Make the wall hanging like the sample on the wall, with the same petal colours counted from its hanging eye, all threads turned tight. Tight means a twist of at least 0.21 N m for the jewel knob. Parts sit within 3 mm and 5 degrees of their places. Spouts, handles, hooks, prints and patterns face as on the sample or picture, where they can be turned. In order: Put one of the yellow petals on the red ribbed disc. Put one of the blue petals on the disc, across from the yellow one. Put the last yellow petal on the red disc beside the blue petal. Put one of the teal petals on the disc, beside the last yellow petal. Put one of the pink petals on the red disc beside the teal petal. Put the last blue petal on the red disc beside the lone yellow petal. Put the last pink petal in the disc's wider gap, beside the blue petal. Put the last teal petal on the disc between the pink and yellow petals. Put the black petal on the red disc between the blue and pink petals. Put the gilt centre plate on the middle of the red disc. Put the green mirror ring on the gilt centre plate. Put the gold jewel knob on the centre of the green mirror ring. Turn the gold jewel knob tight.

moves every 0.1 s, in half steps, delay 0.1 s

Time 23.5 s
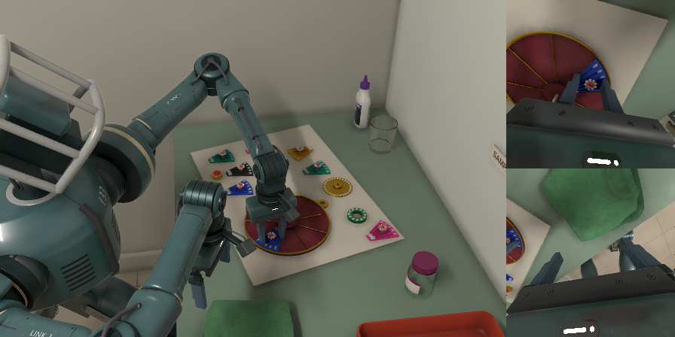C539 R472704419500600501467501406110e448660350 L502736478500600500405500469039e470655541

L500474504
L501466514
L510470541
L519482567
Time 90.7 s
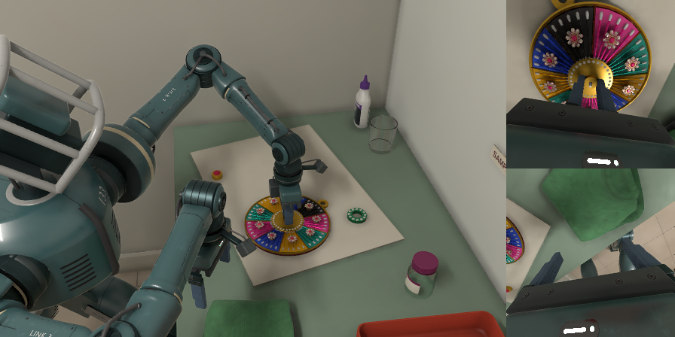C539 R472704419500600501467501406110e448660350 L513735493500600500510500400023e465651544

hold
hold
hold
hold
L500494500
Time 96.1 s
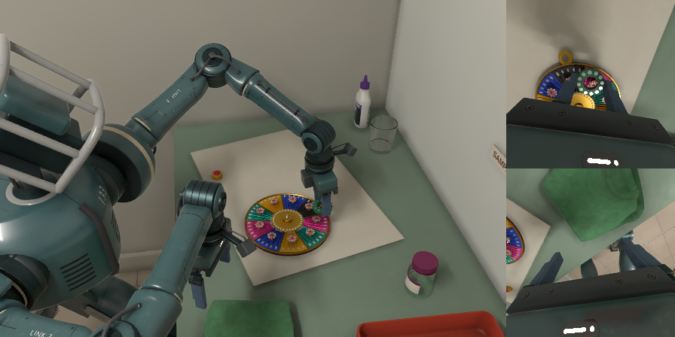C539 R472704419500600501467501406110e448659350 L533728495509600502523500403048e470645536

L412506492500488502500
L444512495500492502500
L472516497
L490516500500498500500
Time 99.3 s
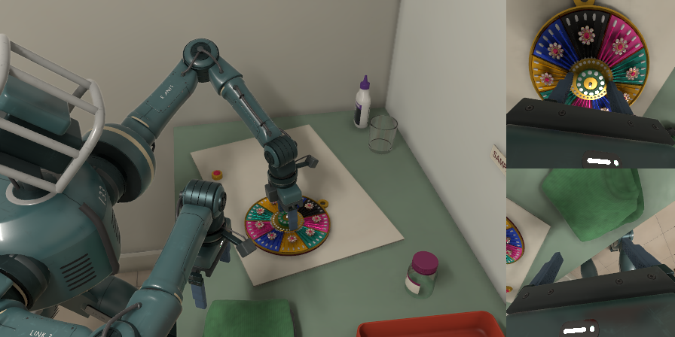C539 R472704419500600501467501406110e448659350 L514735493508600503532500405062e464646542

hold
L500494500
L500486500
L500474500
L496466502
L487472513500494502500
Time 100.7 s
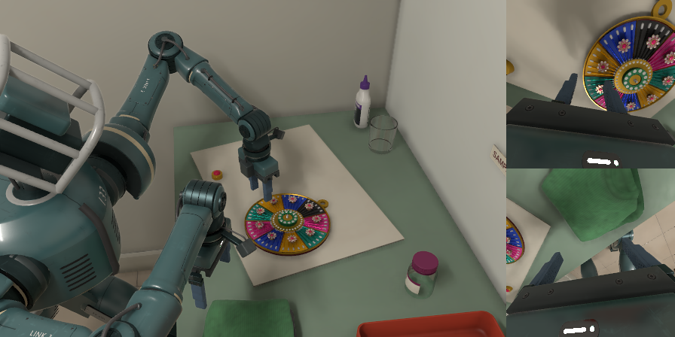C539 R472704419500600501467501406110e448660350 L496728513505600503560499420048e439645556

L426502579498462504500
L426502579498462504500
L426504581498462504500
L428508577496464504500
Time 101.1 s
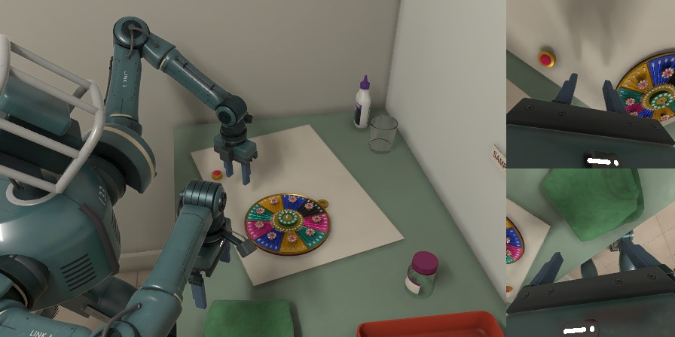C539 R472704419500600501467501406110e448660350 L480728530502600502580499440048e418635553

L443512561498472504500
L460516542500480504500
L479514523500490502500
L494508510500496500500
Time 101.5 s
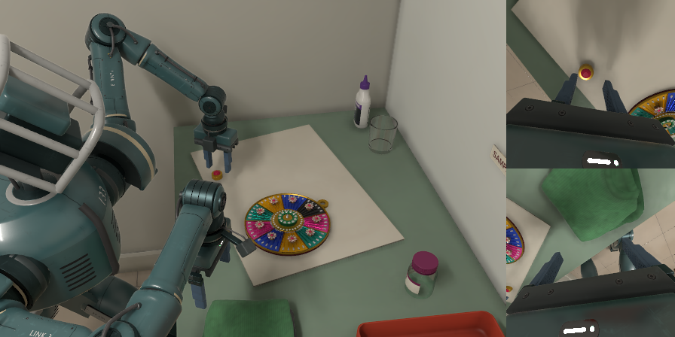C539 R472704419500600501467501406110e448660350 L467730543500600500591500459048e406632549

hold
hold
L500500500
hold
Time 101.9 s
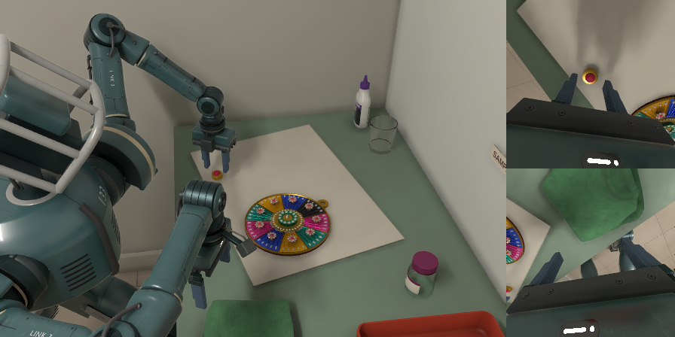C539 R472704419500600501467501406110e448660350 L466731544500600500592500461048e406632549

hold
L500506500
L500512500
L498524502
L498532502500500502488
L500526500
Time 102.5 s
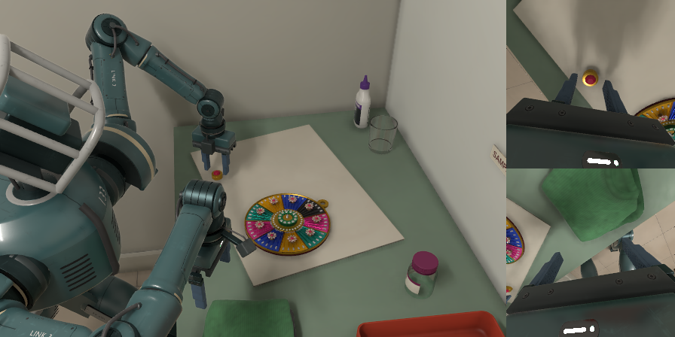C539 R472704419500600501467501406110e448660350 L466734545500600500592500461048e408632550

L500516500500500500500
hold
hold
hold
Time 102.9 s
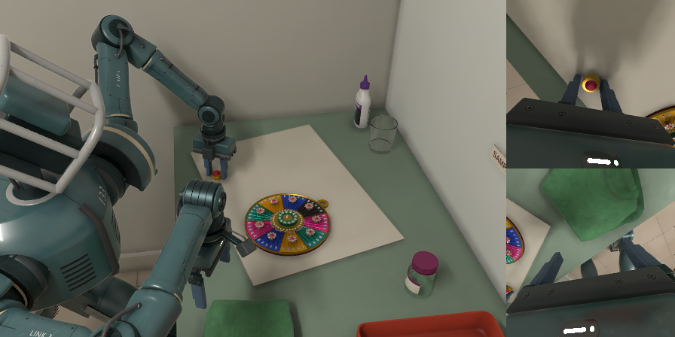C539 R472704419500600501467501406110e448660350 L466738545500600500592500461036e410634551

L500500500500500500464
hold
hold
hold
hold
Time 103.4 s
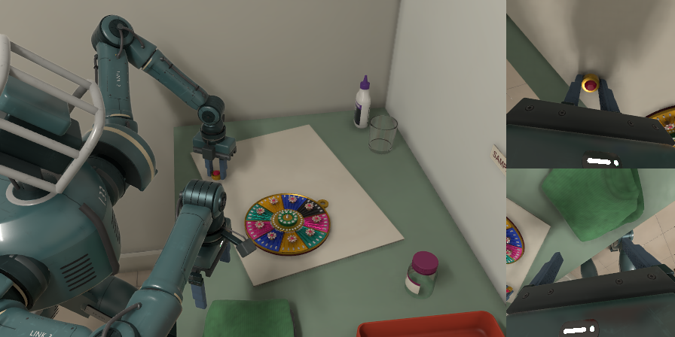C539 R472704419500600501467501406110e448660350 L466738545500600500592500461030e410634551

hold
L500494500
L502486500
L504470496
L508458490500496500500
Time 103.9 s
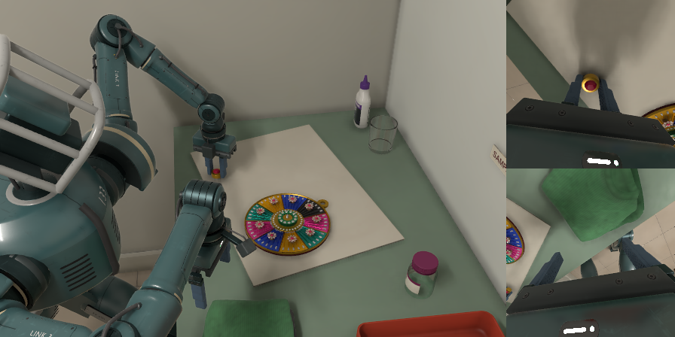C539 R472704419500600500467500406110e448660350 L466736545500600500592500461030e410633551

L526462469500490500500
L547474446500486500500
L561486431500482500500
L570494423500478500500
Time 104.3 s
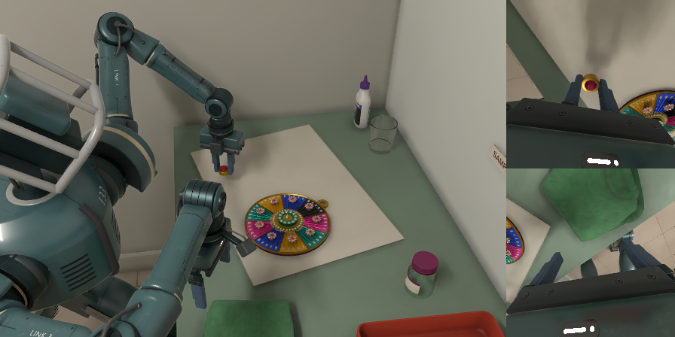C539 R472704419500600500467500406110e448660350 L474729536500600500595500468030e412631550

L572498421500478500500
L574500421500476498500
L574500421500476498500
L574498421498478498500
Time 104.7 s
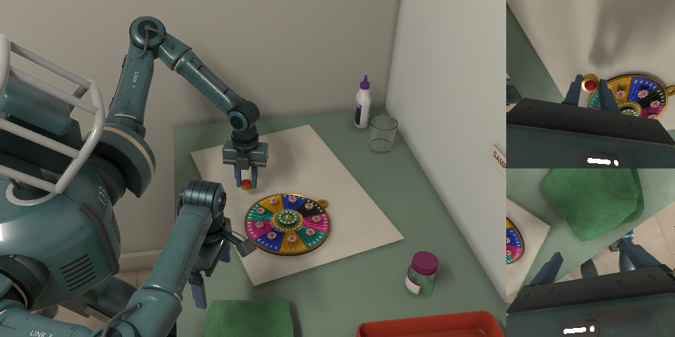C539 R472704419500600500467500406110e448659350 L490729519499600501599501485030e431635552

L574496421498478498500
L572496425500478498500e590508460
L570500427500478498500
L561502435500482498500
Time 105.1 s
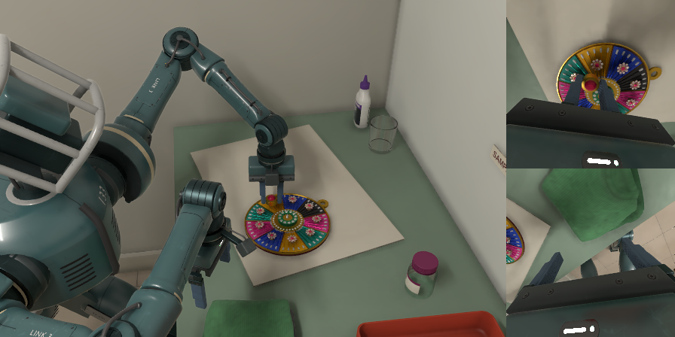C539 R472704419500600500467500406110e448659350 L506729502499600501600501502030e452641548

L540504456498488498500
L521504477498494498500
hold
L502500498
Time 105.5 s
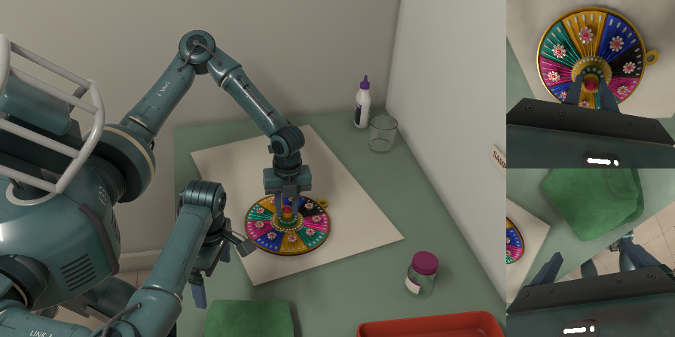C539 R472704419500600500467500406110e448659350 L513730494500600500599500510030e463639538

hold
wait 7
L502502500
L502508500
L500510500
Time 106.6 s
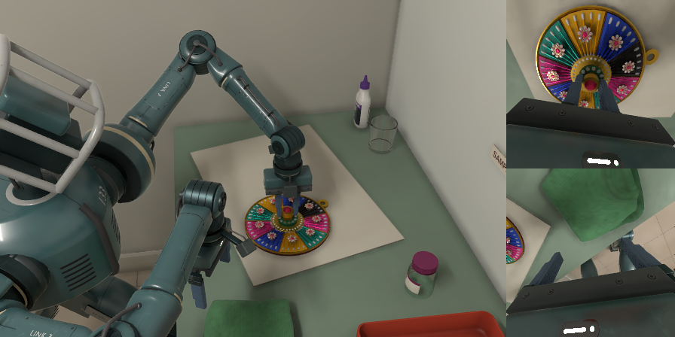C539 R472704419500600501467501406110e448660350 L513730493500600500600500510030e463639538

L500508500
hold
L500502500
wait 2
L500502500500524500500
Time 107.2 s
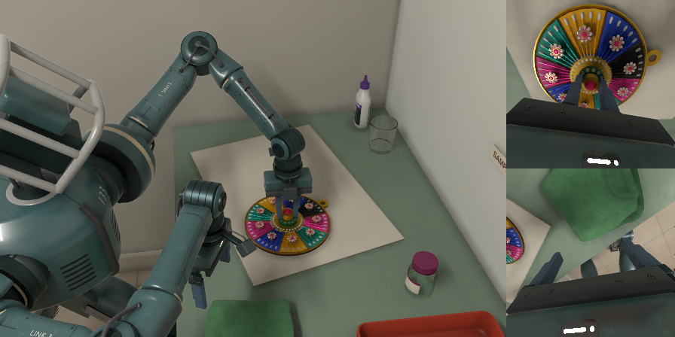C539 R472704419500600501467501406110e448659350 L513732494500600500600500510030e464639538

L500504500500554500500
L500504500500580500500
L500502502502598500500
L500504502502606500500
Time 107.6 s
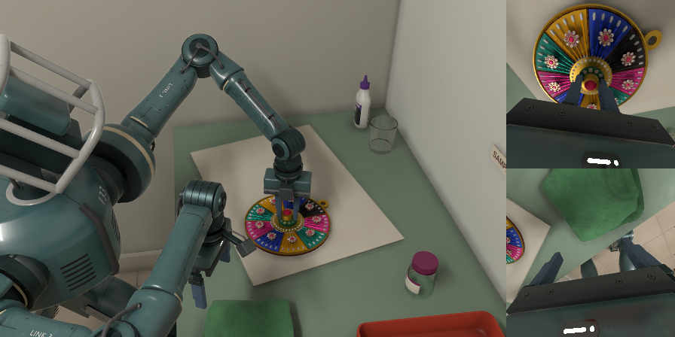C539 R472704419500600501467501406110e448659350 L513732493500600499596500473030e464642540

L500504502502608498500
L500504502500608498500
L500504502500608500500
L500504502500608498500
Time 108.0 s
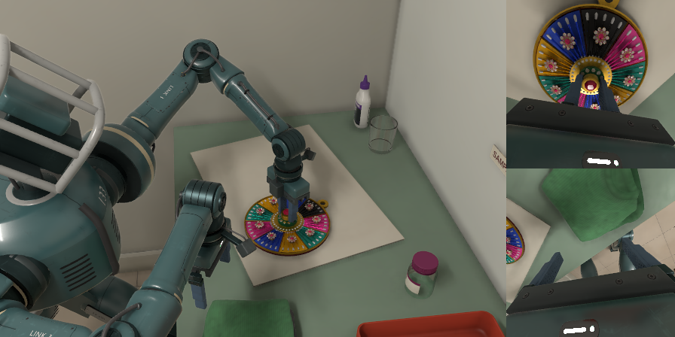C539 R472704419500600501467501406110e448659350 L513732493499600500548500412030e464647543

L500504502500608498500
L500504500500608500500
L500504502500608500500
L500504502500608500500
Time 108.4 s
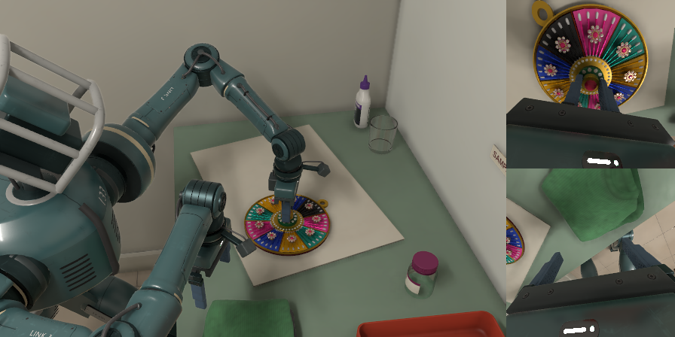C539 R472704419500600501467501406110e448660350 L513732493500600500468500405030e464651545

L500504502500610500500
L500504502500608500500
L500504502500608500500
L500504502500608500500
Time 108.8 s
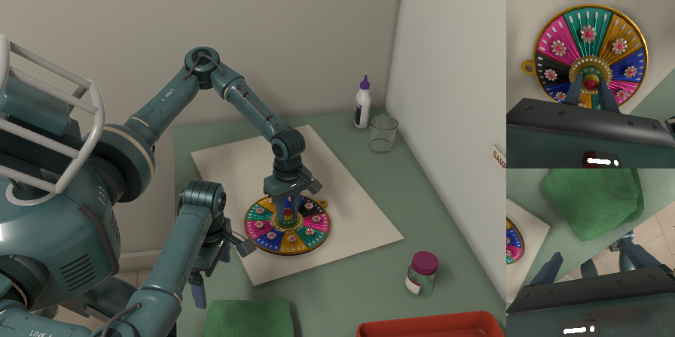C539 R472704419500600501467501406110e448660350 L513732493500600500409500459030e464653546

L500504502500608500500
L500504500500608500500
L500504500500608500500
L502504502500608500500
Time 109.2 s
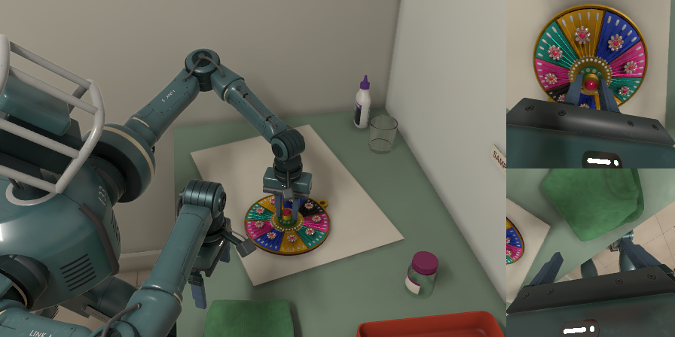C539 R472704419500600501467501406110e448659350 L513732493500600500407500538030e464655547

L502504502500608500500
L502504500500608500500
L500504500500608500500
L500504500500608500500
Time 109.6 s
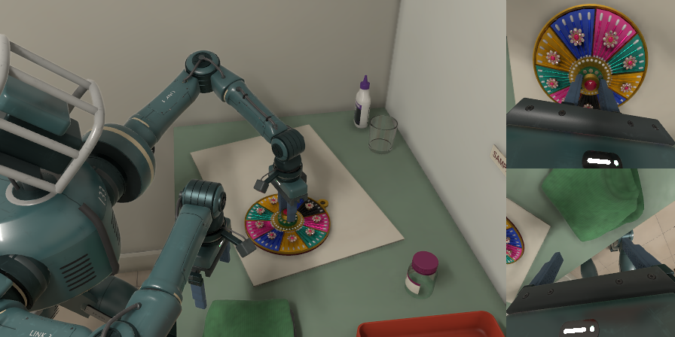C539 R472704419500600501467501406110e448659350 L513732494500600500464500593030e464656547

L500504500500604500500e500512504
L500504500500588500500
L500504500500566500500
L500504500500538500500
